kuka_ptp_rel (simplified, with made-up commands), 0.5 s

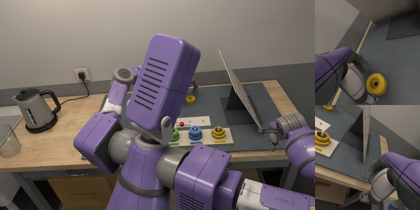R joints 111 89 -74 127 81 -63 24, 441 -303 124, 1 0 -100, 96 29 1, 32, tips 15 24 125, 24 70 125, 6 70 126, -10 40 66. L joints 132 31 -124 63 109 -36 7, 702 191 61, 1 0 -100, -94 35 -1, 62, tips 15 -8 124, 23 -85 125, 6 -85 125, -10 -40 66. Torso joints 411. Base. Camera -308 -353 855, 63 50 -59, 54 -83 -12

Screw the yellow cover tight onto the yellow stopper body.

R: PTP_REL {A1 0.01, A2 0.05, A3 0.00, A4 0.03, A5 0.02, A6 0.02, A7 -0.02}
R: GRIP(32.2)
L: PTP_REL {A1 -2.54, A2 -0.58, A3 -0.22, A4 -0.18, A5 -1.81, A6 2.41, A7 1.42}
L: GRIP(53.3)
L: SET_thumb({thumb_x 0.6, thumb_y -3.5, thumb_z 0.0})
L: SET_index({index_x 0.0, index_y 1.8, index_z 0.0})
L: SET_middle({middle_x 0.0, middle_y 1.7, middle_z 0.0})
